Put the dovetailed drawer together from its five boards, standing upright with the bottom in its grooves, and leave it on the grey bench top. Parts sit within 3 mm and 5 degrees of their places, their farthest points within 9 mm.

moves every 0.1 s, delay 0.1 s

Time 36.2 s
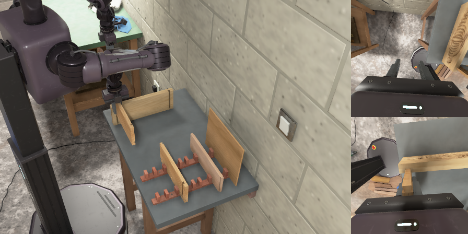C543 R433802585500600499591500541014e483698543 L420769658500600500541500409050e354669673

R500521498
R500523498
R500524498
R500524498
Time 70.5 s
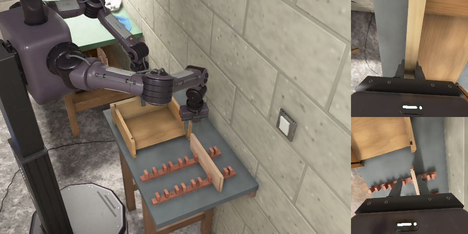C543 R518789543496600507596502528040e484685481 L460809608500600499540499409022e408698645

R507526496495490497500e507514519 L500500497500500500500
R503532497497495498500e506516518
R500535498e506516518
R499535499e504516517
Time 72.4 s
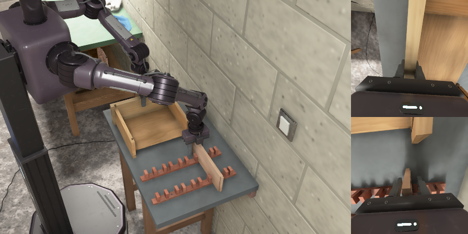C543 R521821542501600500591500541040e488700498 L460809608500600500540500409028e410698643

hold
hold
L499499500
hold
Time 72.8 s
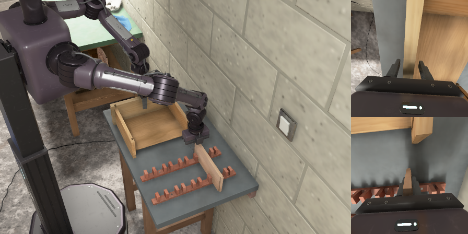C543 R521821542500600499591500541012e488700498 L460809607500600500540500409050e410698643

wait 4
L500500500
hold
hold
hold
R498499499 L499496501
R498494499 L499492501
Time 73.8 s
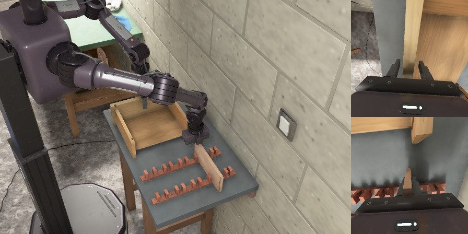C543 R521821542500600499591500541012e488700498 L461809607500600500540500409050e410698643

R499484500 L499484500
R499473500 L497477500
R498463501 L495470502
R498457501499501499500 L494467503
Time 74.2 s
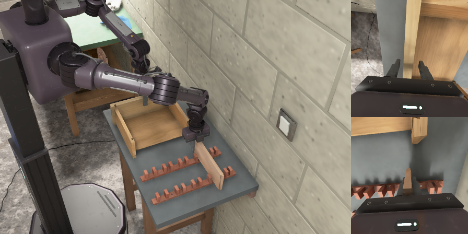C543 R521816542499600500591501541012e488697495 L461803608500600500540500409050e409694645

R497459502499505500500 L490468507
R496464505499510500500 L484473511
R493472510499517500500 L477479515e482483519
R491479514499525500500 L472485519
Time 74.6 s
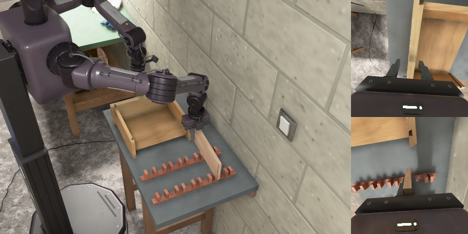C543 R521799543500600500594500533012e487690489 L457789610500600500540500409050e404686651

R488487517499532500500e503499510 L468489522
R486494520500537500500e504501513 L465491523
R485497522500541499500 L465492523
R485498522499542500500 L467492521
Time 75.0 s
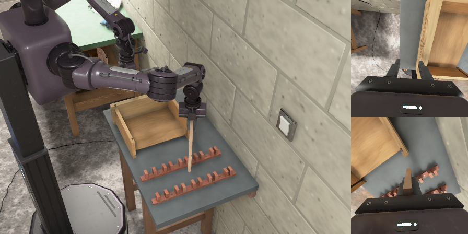C543 R516793550500600500599500486012e488689491 L444784620500600500540500409050e392681661

R485499521499541500500 L471494517
R486499521500540500500 L478495515
R487501518500535500500 L484497510
R489503515500529500500 L490498506
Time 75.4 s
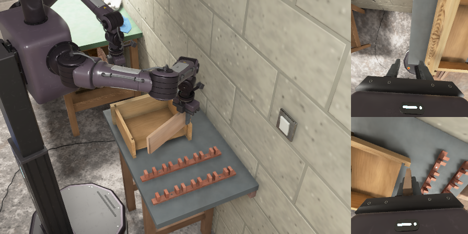C543 R510793560500600500571500430012e489693496 L432781628500600500540500409050e380678669

R492504511500522500500 L495498503
R494504507500514499500
R496504503500507500500
R498502500
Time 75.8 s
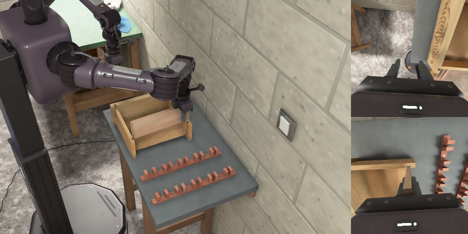C543 R507795565502600500543500410012e489696499 L429780629500600500540500409050e377678670

R499500500
R499499500500500500500
hold
hold
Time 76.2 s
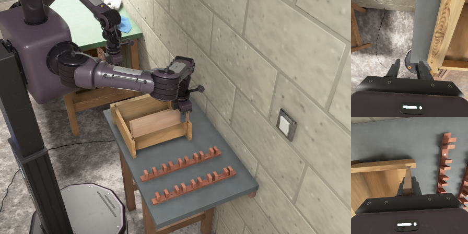C543 R507796566502600501541500409012e489696500 L429780629500600500540500409050e377678670

R498499499
hold
R498501499500501500500
R498501500
R498501500500500500500
R498502499
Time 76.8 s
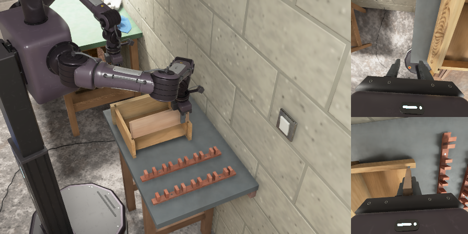C543 R507797565502600501540500408012e489697499 L429780629500600500540500409050e377678670

R498502499500500499500
R498501499
R498501499
R498501499501500500500
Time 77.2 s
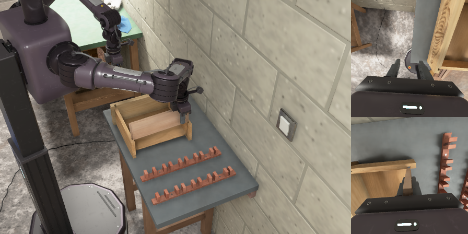C543 R507798565504600502540500408012e489697499 L429780629500600500540500409050e377678670

R498501500
hold
hold
hold
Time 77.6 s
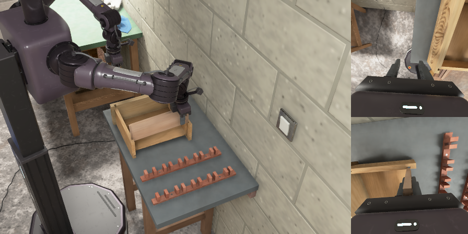C543 R507799565504600503540501408012e489698498 L429780629500600500540500409050e377678670

hold
R498499499
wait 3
R498499500499500500500
R498500500
R498502500
R499504500499500501500
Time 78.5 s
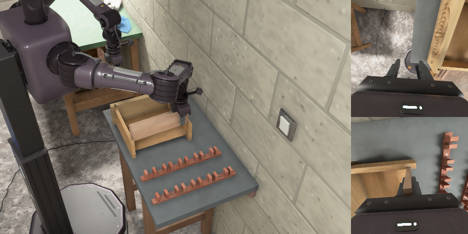C543 R507800565505600502540500409012e489698499 L429780629500600500540500409050e377678670

R499506500499500502500
R498507499e501502508
R498508499499500501500e501501508
R498512499
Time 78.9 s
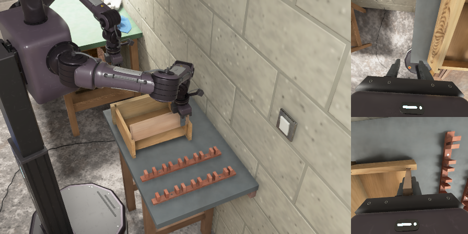C543 R507801566502600501541500409012e489698500 L429780629500600500540500409050e377678670

R497515499
R497519499
R497524499
R497528499
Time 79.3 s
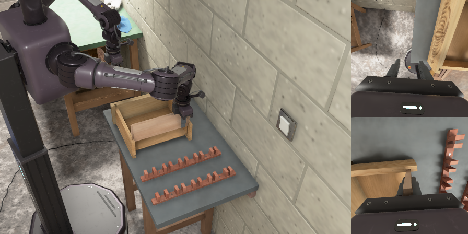C543 R507804566498600499541500409012e489699504 L429780629500600500540500409050e377678670

R498532499
R498536499
R499538500
R499538500
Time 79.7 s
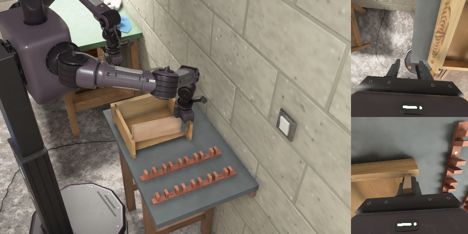C543 R507811565491600496540500408012e489703509 L429780629500600500540500409050e377678670

R499535500
R499531500
R499527500
hold
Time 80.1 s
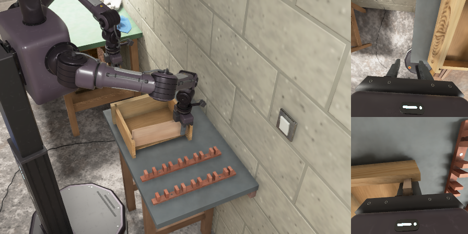C543 R507816565494600497540500409012e489706510 L429780629500600500540500409050e377678670

hold
hold
R499517500504500490518
R499512500504500491500
R499504500504500492500
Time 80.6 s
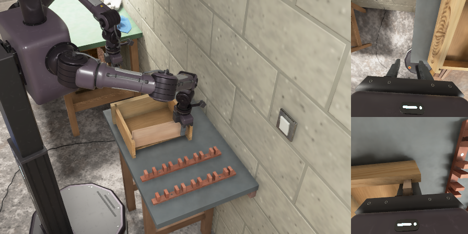C543 R507816565494600497540500409013e489706510 L429780629500600500540500409050e377678670

R498496499503500493500
R497492498502500495500
R498491499
R497493499501500498500
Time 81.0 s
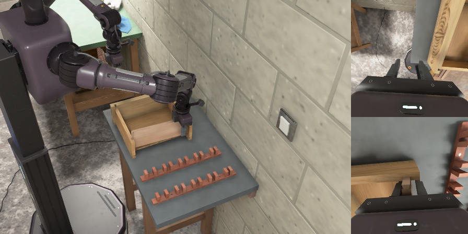C543 R507814565498600499541500409030e489705506 L429780630500600500541500409050e377678670

R494496497
R484498494
R474498490
R465497484e498497483
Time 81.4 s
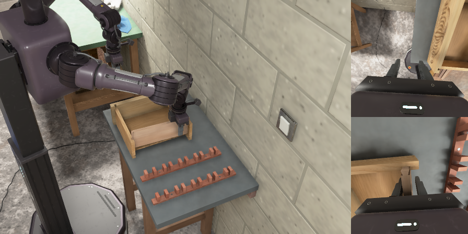C543 R502813563499600500541500409030e489704503 L429780629500600500540500409050e377678670

R459496482e497497481 L498500499
R457496481e496499480
R457497481e496500483
R458497482e496501486
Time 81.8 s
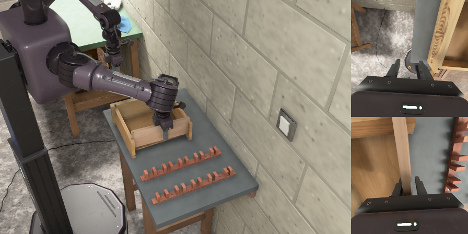C543 R485811555500600500541500409030e487702493 L429780629500600500540500409050e377678670

R460498483e496502488
R469501486e497502492
R478504490
R488507496
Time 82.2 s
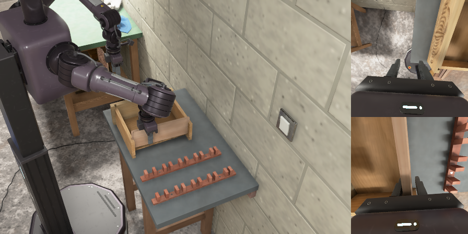C543 R470811549500600500541500409030e485703487 L429780629500600500540500409050e377678670

R495509499
R499509500
R499511500
R500514500
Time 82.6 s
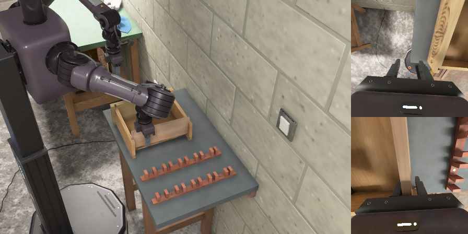C543 R467813548499600500541500409030e485704487 L429780629500600500540500409050e377678670

R500515500
R502513500
R502511500
R501510500
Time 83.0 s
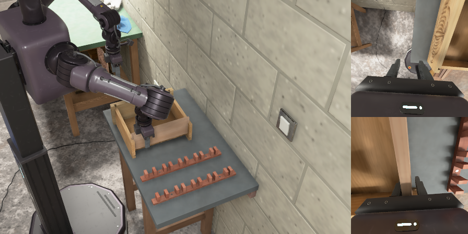C543 R467815548500600501541501409030e485705487 L429780629500600500540500409050e377678670

hold
hold
R501505500
R501501500
R503496501
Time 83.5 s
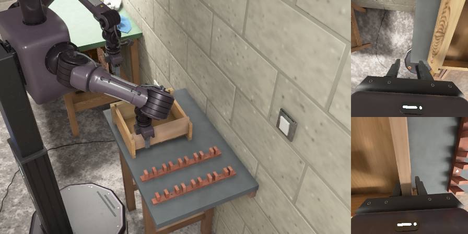C543 R467816548500600501541501409030e485705487 L429780629500600500540500409050e377678670

R505491503
R512491505
R519495509
R526498512
